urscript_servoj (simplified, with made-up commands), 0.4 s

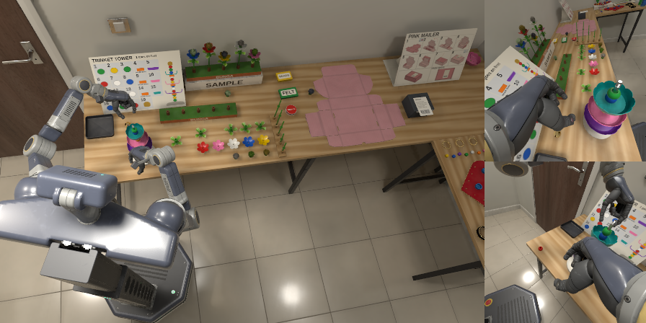R joints 12 22 -35 116 43 -97 7, 352 27 209, -29 27 -92, 69 73 0, 31, tips 15 13 125, 15 76 126, 6 43 74, -10 40 66, -21 39 60. L joints 32 66 -56 61 88 -80 -19, 583 120 233, -30 -30 -91, -71 71 0, 23, tips 15 -20 124, 15 -73 125, 6 -44 74, -10 -40 66, -21 -39 59. Torso joints 591. Base. Camera -198 -405 1685, 41 -1 -91, 17 -98 8
right: servoj([0.2008, 0.3768, -0.6154, 2.0296, 0.7541, -1.6931, 0.1142])
right: rq_move(172)
right: set_thumb([0.015, 0.013, 0.125])
right: set_index([0.015, 0.076, 0.126])
right: set_middle([0.006, 0.043, 0.074])
right: set_ring([-0.010, 0.040, 0.066])
right: set_little([-0.021, 0.039, 0.060])
left: servoj([0.5588, 1.1540, -0.9777, 1.0598, 1.5371, -1.3962, -0.3297])
left: rq_move(194)
left: set_thumb([0.015, -0.020, 0.124])
left: set_index([0.015, -0.073, 0.125])
left: set_middle([0.006, -0.044, 0.074])
left: set_ring([-0.010, -0.040, 0.066])
left: set_little([-0.021, -0.039, 0.059])
set_torso([0.591])
set_base([0.000, 0.000, 0.0000])

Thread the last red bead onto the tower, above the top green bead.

right: servoj([0.0473, 0.3109, -0.7081, 1.8372, 0.6185, -1.4114, 0.1200])
right: rq_move(190)
right: set_thumb([0.015, 0.019, 0.125])
right: set_index([0.015, 0.074, 0.126])
right: set_middle([0.007, 0.043, 0.074])
right: set_ring([-0.010, 0.040, 0.067])
left: servoj([0.5582, 1.1541, -0.9777, 1.0583, 1.5371, -1.3957, -0.3306])
left: set_index([0.015, -0.072, 0.125])
left: set_middle([0.006, -0.043, 0.074])
set_base([0.000, 0.000, -0.0001])
